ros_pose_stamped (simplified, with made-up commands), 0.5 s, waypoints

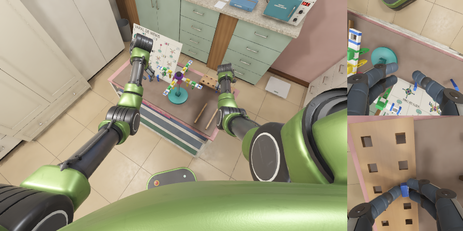R 652 -474 90, 0 0 -100, -71 71 0, 10, tips 0 -14 146, 12 11 147, -12 13 147. L 684 10 270, -7 -20 -98, 48 85 -21, 23, tips 0 20 146, 12 -20 147, -12 -19 146. Base. Camera 96 -15 934, 43 -10 -90, -22 -98 0
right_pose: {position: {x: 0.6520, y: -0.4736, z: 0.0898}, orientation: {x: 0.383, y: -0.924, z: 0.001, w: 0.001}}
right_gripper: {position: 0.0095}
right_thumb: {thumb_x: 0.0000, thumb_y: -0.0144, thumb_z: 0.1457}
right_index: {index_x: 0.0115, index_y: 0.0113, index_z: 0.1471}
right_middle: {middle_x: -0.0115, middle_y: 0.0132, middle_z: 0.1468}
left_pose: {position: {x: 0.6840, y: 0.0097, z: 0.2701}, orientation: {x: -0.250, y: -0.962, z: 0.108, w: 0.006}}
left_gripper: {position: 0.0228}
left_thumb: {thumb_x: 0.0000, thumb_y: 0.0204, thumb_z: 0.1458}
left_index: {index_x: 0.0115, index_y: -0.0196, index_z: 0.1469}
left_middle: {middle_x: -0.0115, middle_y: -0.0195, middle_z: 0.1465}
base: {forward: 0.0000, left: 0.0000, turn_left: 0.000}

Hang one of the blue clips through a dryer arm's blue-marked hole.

right_pose: {position: {x: 0.6524, y: -0.4739, z: 0.1319}, orientation: {x: 0.381, y: -0.925, z: 0.001, w: 0.002}}
right_gripper: {position: 0.0000}
right_thumb: {thumb_x: 0.0000, thumb_y: -0.0068, thumb_z: 0.1421}
right_index: {index_x: 0.0115, index_y: 0.0047, index_z: 0.1445}
right_middle: {middle_x: -0.0115, middle_y: 0.0071, middle_z: 0.1441}
left_pose: {position: {x: 0.6844, y: 0.0095, z: 0.2700}, orientation: {x: -0.250, y: -0.962, z: 0.108, w: 0.006}}
left_gripper: {position: 0.0226}
left_thumb: {thumb_x: 0.0000, thumb_y: 0.0213, thumb_z: 0.1458}
left_index: {index_x: 0.0115, index_y: -0.0191, index_z: 0.1468}
left_middle: {middle_x: -0.0115, middle_y: -0.0191, middle_z: 0.1464}
base: {forward: 0.0001, left: 0.0001, turn_left: 0.000}
